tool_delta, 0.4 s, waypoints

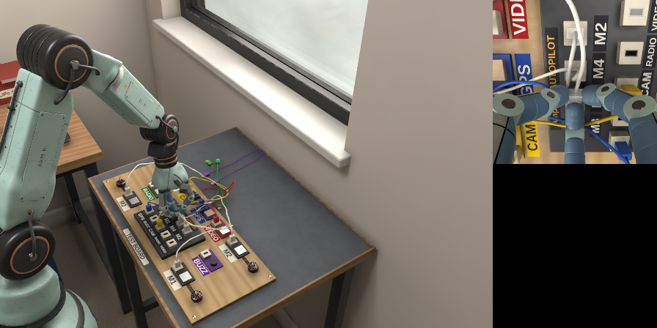R -191 876 927, 9 98 -15, -99 8 -6, 10, tips 0 -14 146, 12 8 146, -9 5 146. Base. Camera 934, 0 61 79, 100 0 0

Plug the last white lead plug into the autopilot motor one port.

R492504499498497498490t500505498i493494496m507497496 B500500500
